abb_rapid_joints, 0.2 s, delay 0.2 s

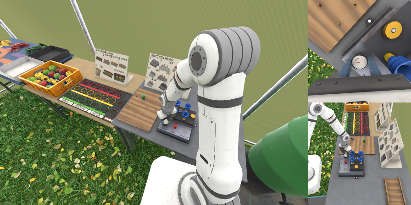R joints -33 26 130 0 24 169, 392 213 78, 0 0 -100, 70 -72 0, 44. Torso joints 530. Base. Camera -3 172 737, 62 19 -76, 29 -96 0
MoveAbsJ [-32.7,25.8,130.0,-0.4,24.3,169.0], vmax, fine, tool0;
g_MoveTo 43.7;
Set_torso [530.0];
Set_base [0.0,0.0,0.0];

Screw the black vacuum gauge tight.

MoveAbsJ [-32.7,25.9,130.0,-0.4,24.3,168.0], vmax, fine, tool0;
g_MoveTo 58.7;
